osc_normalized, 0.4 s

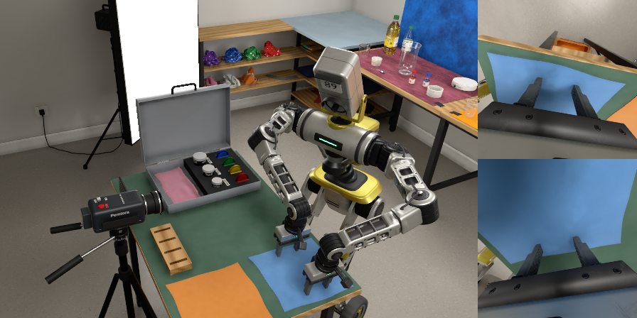R 427 81 22, -7 -16 -98, 92 -39 0, 61. L 496 247 21, -6 -16 -98, 92 -39 0, 59. Base. Camera 1418 710 1130, -63 -55 -54, -67 74 3

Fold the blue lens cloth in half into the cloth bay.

[-0.001, 0.002, -0.053, 0.002, 0.014, 0.002, -0.10, 0.002, 0.000, -0.048, 0.000, 0.000, 0.000, -0.07, 0.000, 0.000, 0.000]
